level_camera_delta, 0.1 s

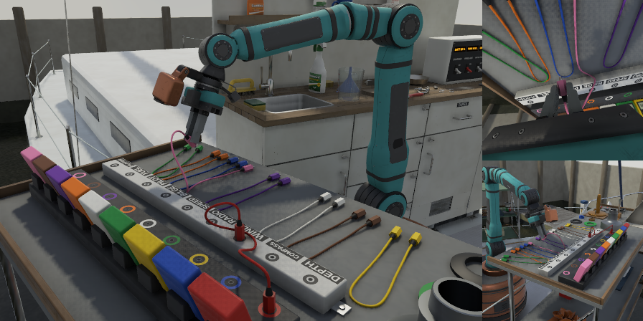R -124 319 960, -30 91 -29, 69 0 -72, 16. Camera 436, 0 37 93, 100 0 0

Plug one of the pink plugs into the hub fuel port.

R454497492482500518484
